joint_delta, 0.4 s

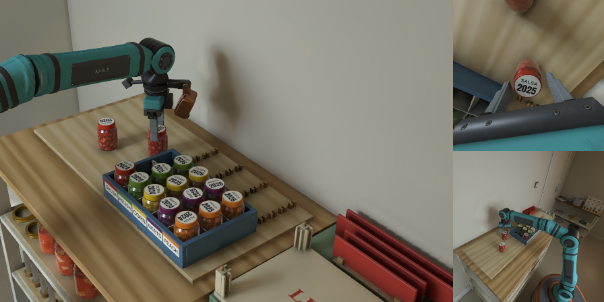R joints -26 16 82 0 81 53, 748 329 93, 0 0 -100, 46 89 0, 68. Camera 371 -1114 946, 32 79 -53, 93 -36 3

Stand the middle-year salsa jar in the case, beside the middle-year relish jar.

R500501500500500500445
